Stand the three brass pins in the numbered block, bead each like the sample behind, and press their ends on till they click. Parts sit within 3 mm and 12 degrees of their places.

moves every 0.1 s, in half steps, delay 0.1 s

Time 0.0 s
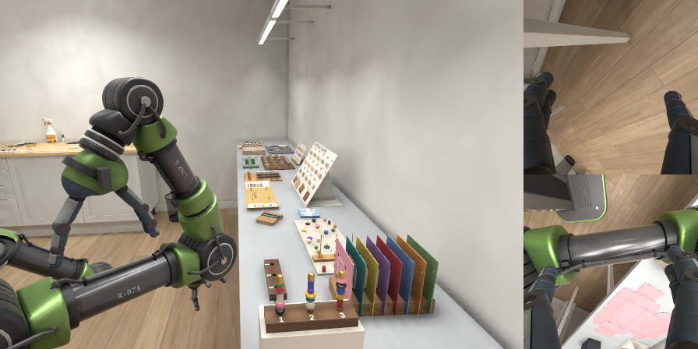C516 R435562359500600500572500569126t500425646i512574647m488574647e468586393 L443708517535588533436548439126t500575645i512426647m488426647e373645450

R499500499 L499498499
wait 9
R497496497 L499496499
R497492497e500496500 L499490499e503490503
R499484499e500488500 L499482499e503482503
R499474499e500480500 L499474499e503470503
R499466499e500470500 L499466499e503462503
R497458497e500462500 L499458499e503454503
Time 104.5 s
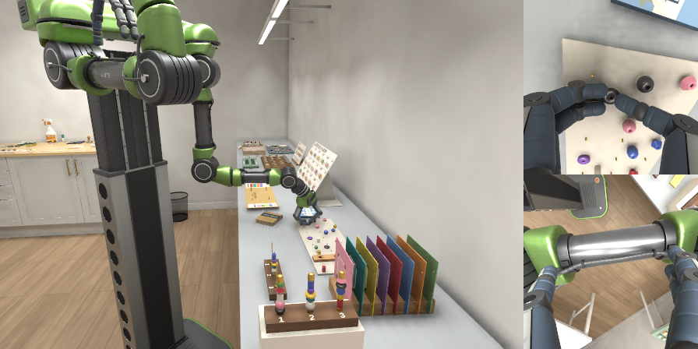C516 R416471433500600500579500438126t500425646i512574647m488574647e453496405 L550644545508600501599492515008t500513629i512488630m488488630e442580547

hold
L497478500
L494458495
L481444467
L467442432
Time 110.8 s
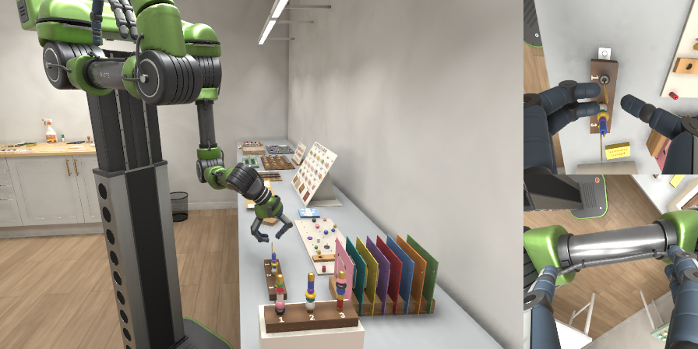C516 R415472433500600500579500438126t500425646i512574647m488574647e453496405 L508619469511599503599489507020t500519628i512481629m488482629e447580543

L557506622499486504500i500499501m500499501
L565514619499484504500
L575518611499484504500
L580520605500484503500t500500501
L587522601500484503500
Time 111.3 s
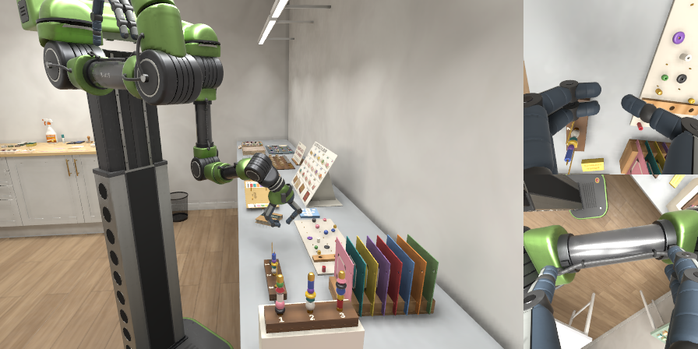C516 R415471433500600500579500438126t500425646i512574647m488574647e453496405 L522619496506600502598494518022t500520629i512481630m488481630e441579551

L591524599499484501500
L594526596497486503500
L594530596497488503500
L592532595499490501500
L591534593500492503500
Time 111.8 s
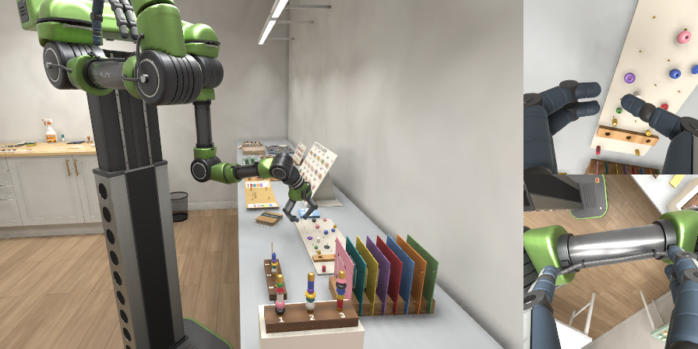C516 R416471433500600500579500438126t500425646i512574647m488574647e453496405 L539624514503600501596497527022t500520630i512481630m488481630e444580548

L588536593500494503500
L581540590500496503500
L562542572499496501500
L539540549
L518528525
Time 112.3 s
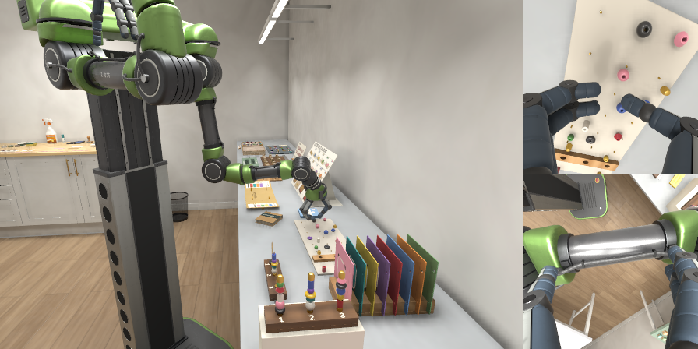C516 R416471433500600500579500438126t500425646i512574647m488574647e453496405 L557634534500600500595500532022t500520630i512481630m488481630e456579545

hold
hold
hold
hold
hold
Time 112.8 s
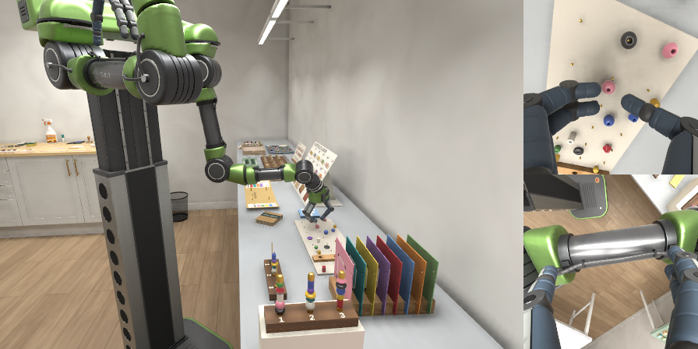C516 R416471433500600500579500438126t500425646i512574647m488574647e453496405 L559636536500600500595500532022t500520630i512481630m488481630e457579545

hold
L499510501
L497522500
L497532500
L499534499
L499526499
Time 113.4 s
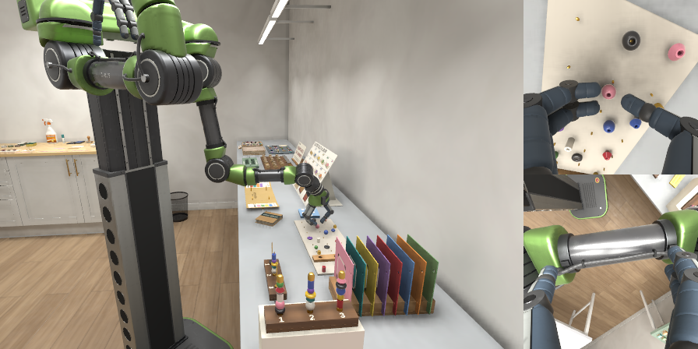C516 R416471433500600500579500438126t500425646i512574647m488574647e453496405 L559641536500600500595500532022t500520630i512481630m488481630e457579545

L500518500
hold
hold
hold
Lt500496500i500504500m500504500
Lt500495500i500505500m500505500
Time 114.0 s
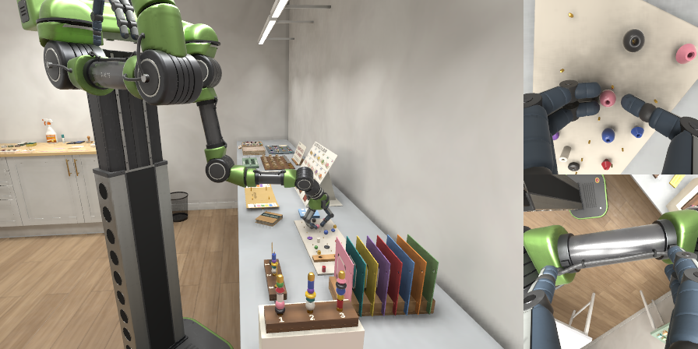C516 R416471433500600500579500438126t500425646i512574647m488574647e453496405 L559644536500600500595500532022t500520630i512481630m488481630e457579545

Lt500495500
L497498500t500495500i500505500m500505500
Lt500495500i500505500m500505500
Lt500495500i500505500m500505500
Lt500500499i500502500m500500499
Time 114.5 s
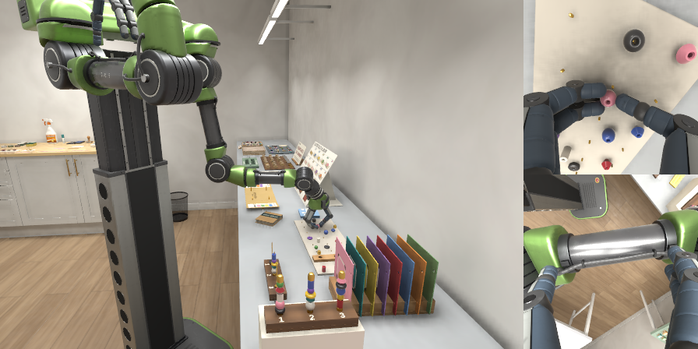C516 R416471433500600500579500438126t500425646i512574647m488574647e453496405 L559643536500600500595500532008t500513630i512488631m488487631e457579545

Lt500498498i500501499m500501499
hold
hold
L499480501
L494460497
